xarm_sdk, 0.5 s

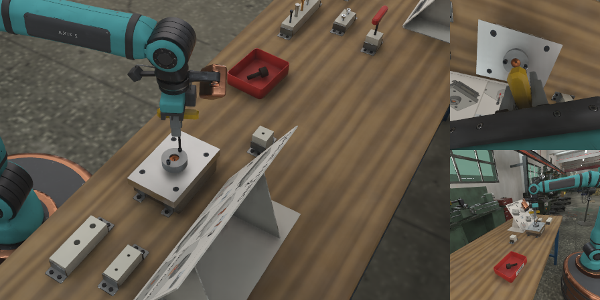R 451 360 159, 0 0 -100, -78 62 0, 17. Camera 1228 -81 1041, -55 41 -73, 58 82 2
arm.set_servo_cartesian([451.1, 359.9, 159.2, 179.9, 0.2, -128.6])
arm.set_gripper_position(134)

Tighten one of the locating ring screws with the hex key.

arm.set_servo_cartesian([455.1, 359.6, 158.0, 180.0, 0.1, -64.7])
arm.set_gripper_position(8)
